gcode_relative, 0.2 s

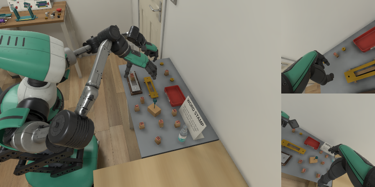R 568 -21 275, 0 0 -100, 100 0 0, 96, tips 15 -12 123, 21 106 124, 4 106 125, -13 107 122, -28 104 102. L 662 271 132, -2 8 -100, -96 -28 0, 17, tips 15 -25 124, 15 -70 126, 7 -43 74, -10 -40 66, -22 -39 59. Camera 520 -605 765, 6 69 -72, 99 -10 -1

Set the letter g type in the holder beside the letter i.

T2 G91 G1 X-0.1 Y0.0 Z0.0 A0.3 B0.1 C0.0 S17.1
